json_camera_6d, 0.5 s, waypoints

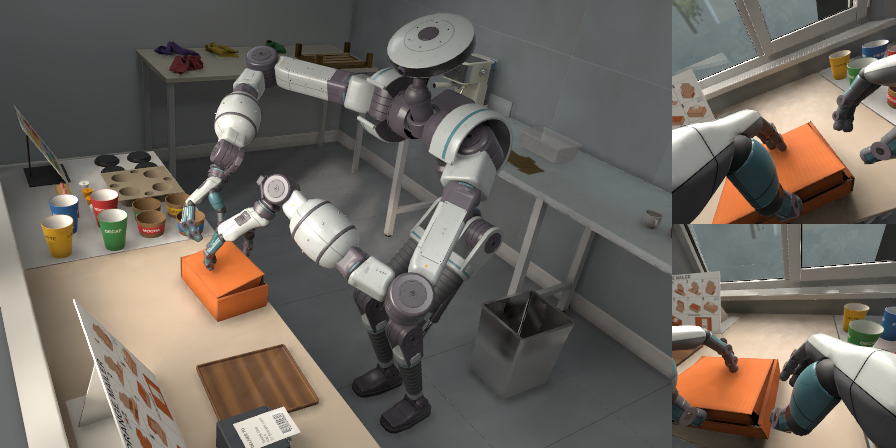R -376 26 1792, 23 97 -1, -87 20 -44, 48, tips 21 24 153, 30 92 154, 6 92 154. L -298 90 1699, -22 76 61, 80 -21 55, 85, tips 21 -8 153, 30 -105 154, 8 -123 153. Base. Camera 1784, 11 -87 -48
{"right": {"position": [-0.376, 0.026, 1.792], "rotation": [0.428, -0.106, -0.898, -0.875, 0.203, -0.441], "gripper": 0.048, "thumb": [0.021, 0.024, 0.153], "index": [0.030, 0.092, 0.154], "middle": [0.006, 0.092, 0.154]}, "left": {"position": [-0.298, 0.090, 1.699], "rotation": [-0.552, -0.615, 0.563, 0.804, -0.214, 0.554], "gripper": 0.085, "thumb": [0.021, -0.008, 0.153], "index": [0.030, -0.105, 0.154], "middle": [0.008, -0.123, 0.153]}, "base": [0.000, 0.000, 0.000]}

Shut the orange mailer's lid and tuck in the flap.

{"right": {"position": [-0.377, 0.026, 1.792], "rotation": [0.427, -0.106, -0.898, -0.875, 0.203, -0.440], "gripper": 0.048, "thumb": [0.021, 0.024, 0.153], "index": [0.029, 0.092, 0.154], "middle": [0.006, 0.092, 0.154]}, "left": {"position": [-0.297, 0.100, 1.706], "rotation": [-0.579, -0.611, 0.540, 0.808, -0.340, 0.481], "gripper": 0.074, "thumb": [0.022, -0.011, 0.154], "index": [0.030, -0.105, 0.154], "middle": [0.006, -0.108, 0.154]}, "base": [0.000, 0.000, 0.000]}
